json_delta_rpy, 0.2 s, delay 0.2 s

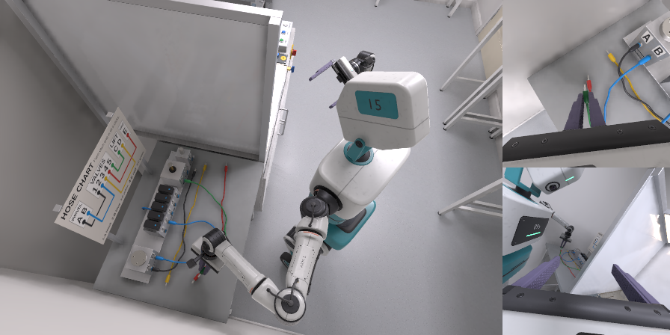R 340 -171 354, 11 99 -7, 92 -8 39, 128. L 231 626 75, 1 34 -94, 100 8 4, 12. Base. Camera 8 609 1243, 30 -33 -89, -72 -69 1

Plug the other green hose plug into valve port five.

{"left": {"position": {"x": 33.7, "y": -23.5, "z": 14.3}, "rotation": {"roll": -0.2, "pitch": 0.3, "yaw": -8.1}, "grip": 0.00}}
